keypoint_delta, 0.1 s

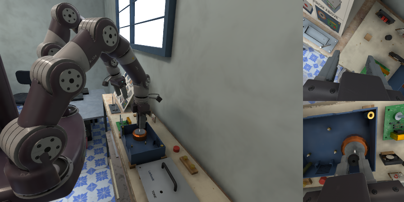R -34 390 647, 1 100 1, -44 0 90, 25. L -168 328 885, 21 95 23, 73 1 -69, 61. Base. Camera 1336, 2 38 93, 100 -5 0

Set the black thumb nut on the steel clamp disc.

R498504503498500505500500489 L500500500 B500500500
